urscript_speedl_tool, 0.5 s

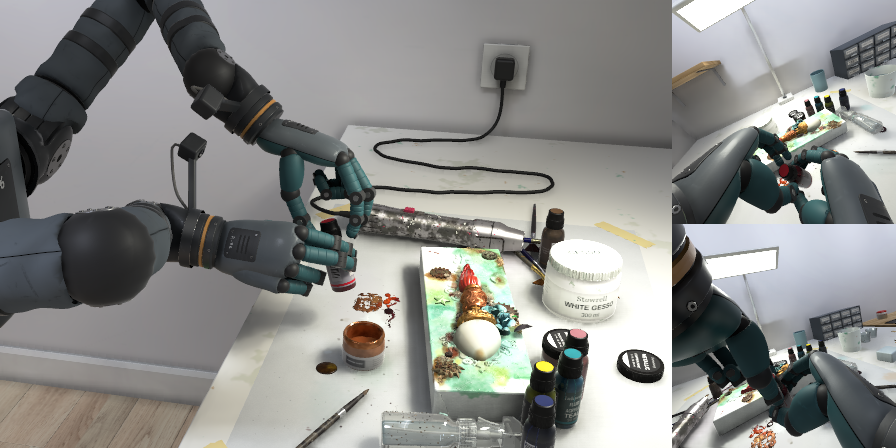R 8 460 847, 78 47 41, 59 -35 -72, 20, tips 16 25 125, 22 60 125, 7 61 125, -10 43 56, -22 41 51. L 0 428 860, 21 94 -26, -97 23 8, 32, tips 15 -24 124, 24 -71 126, 6 -70 125, -10 -40 66, -21 -39 60. Camera 548, 1 44 90, 100 -1 0

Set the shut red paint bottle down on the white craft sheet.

speedl(in_tool([0.000, 0.000, 0.000, 0.00, 0.00, 0.00]), a=5) # right
rq_move(241) # right
set_thumb([0.000, 0.000, 0.000]) # right
set_index([0.000, 0.000, 0.000]) # right
set_middle([0.000, 0.000, 0.000]) # right
set_ring([0.000, 0.000, 0.000]) # right
set_little([0.000, 0.000, 0.000]) # right
speedl(in_tool([0.000, 0.000, 0.000, 0.01, 0.00, -0.50]), a=5) # left
rq_move(172) # left
set_thumb([0.000, 0.000, 0.000]) # left
set_index([-0.001, 0.003, 0.000]) # left
set_middle([0.000, 0.000, 0.000]) # left
set_ring([0.000, 0.000, 0.000]) # left
set_little([0.000, 0.000, 0.000]) # left
